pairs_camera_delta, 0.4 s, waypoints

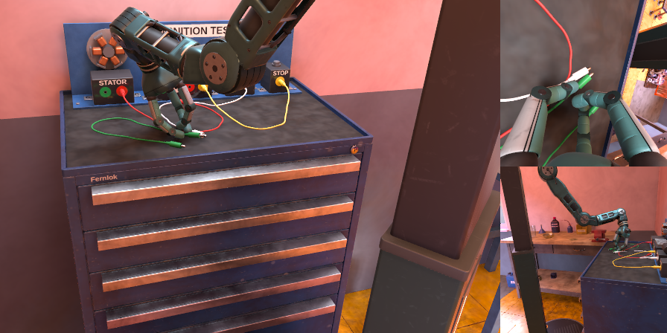R -142 -83 1079, 41 88 23, 3 24 -97, 14, tips 0 -18 153, -9 -5 134, -14 8 152. Base. Camera 1418, 5 -88 -47

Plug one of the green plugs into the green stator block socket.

position x=-1 y=+2 z=-2 grip=-1 thumb thumb_x=+0 thumb_y=+2 thumb_z=-1 index index_x=+0 index_y=+0 index_z=+0 middle middle_x=+0 middle_y=+0 middle_z=+0
